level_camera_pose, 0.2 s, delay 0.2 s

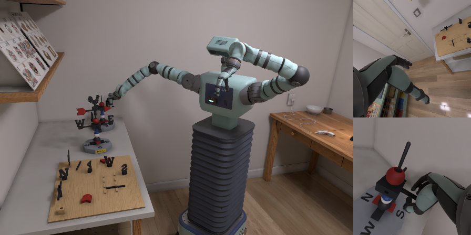R -493 658 1963, -30 95 -12, -57 -8 82, 11, tips 14 23 91, 15 56 92, 5 37 60. L 217 305 1195, 0 100 0, 62 0 78, 81, tips 13 10 103, 18 -89 104, 3 -90 105. Base. Camera 807, 1 34 94, 100 -4 0
R377664741470595488443492582011t500500500i500500500m500500500 L554576549500600500562500578081t500500500i500500500m500500500 B500500500

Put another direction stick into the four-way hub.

R380652741469594488442492581011t500499500m500500502 L554576549500600501562499578081
